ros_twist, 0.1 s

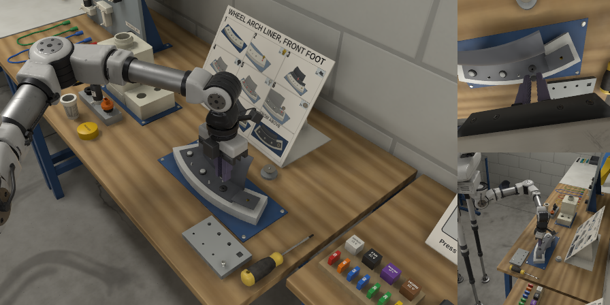R 668 -230 88, 0 1 -100, -32 -95 -1, 12. Base. Camera 1 -598 814, 67 35 -66, 46 -89 0

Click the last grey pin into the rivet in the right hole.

twist: {linear: {x: 0.001, y: 0.003, z: -0.016}, angular: {x: 0.00, y: 0.00, z: 0.00}}
gripper: {position: 0.000}
cmd_vel: {linear: {x: 0.000, y: 0.000}, angular: {z: 0.00}}
